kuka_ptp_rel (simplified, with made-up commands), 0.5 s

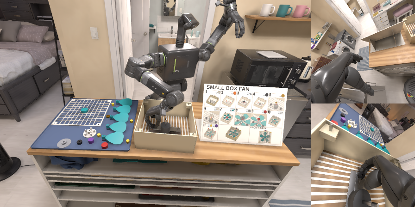R joints 109 43 -119 74 96 -112 163, 481 -397 38, 0 0 -100, -74 -67 0, 18, tips 15 30 124, 24 63 125, 6 63 126, -10 43 57, -21 42 52. L joints 18 136 47 105 134 -92 43, 262 239 442, 0 0 -100, -100 0 0, 96, tips 15 12 123, 21 -106 124, 4 -106 125, -13 -107 122, -28 -104 102. Torso joints 272. Base. Camera 1128 -680 640, -76 35 -55, 40 92 3

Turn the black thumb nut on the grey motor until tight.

R: PTP_REL {A1 0.05, A2 0.08, A3 0.04, A4 0.10, A5 -0.03, A6 -0.07, A7 0.03}
R: GRIP(29.6)
R: SET_thumb({thumb_x -2.1, thumb_y -13.5, thumb_z 2.0})
R: SET_index({index_x 0.8, index_y 8.1, index_z 1.1})
R: SET_middle({middle_x 0.0, middle_y 9.0, middle_z 1.1})
L: PTP_REL {A1 0.01, A2 -0.05, A3 -0.02, A4 0.01, A5 -0.03, A6 -0.01, A7 -0.01}
